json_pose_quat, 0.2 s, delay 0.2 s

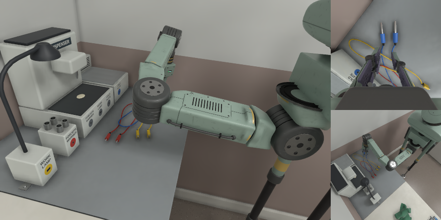R 604 -394 72, 17 -10 -98, -69 70 -19, 29. Base. Camera 528 458 503, 3 -85 -53, -99 -8 8
{"arm": {"position": [0.604, -0.394, 0.072], "rotation": [0.060, -0.382, 0.919, -0.078], "gripper": 0.029}, "base": [0.000, 0.000, 0.000]}

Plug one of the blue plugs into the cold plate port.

{"arm": {"position": [0.601, -0.424, 0.051], "rotation": [0.003, -0.432, 0.902, -0.001]}}
